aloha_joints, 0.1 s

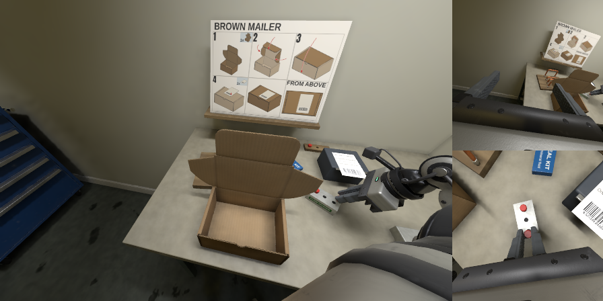R joints -43 27 63 131 -107 95 -38, 212 -441 72, 41 17 -90, 39 -92 0, 15. L joints 11 47 57 141 -76 92 6, 314 294 377, 77 -56 -30, -58 -81 4, 110. Torso joints 471. Base. Head -22 42. Camera 118 -31 471, 69 -28 -67, -37 -93 0
[0.186, 0.823, 0.992, 2.453, -1.335, 1.612, 0.105, 1.00, -0.743, 0.466, 1.092, 2.289, -1.866, 1.651, -0.659, 0.14, 0.471, 0.000, 0.000, 0.000, -0.383, 0.732]

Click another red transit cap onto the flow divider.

[0.186, 0.823, 0.992, 2.453, -1.335, 1.612, 0.105, 1.00, -0.730, 0.478, 1.065, 2.288, -1.881, 1.644, -0.640, 0.00, 0.471, 0.000, 0.000, 0.000, -0.381, 0.732]
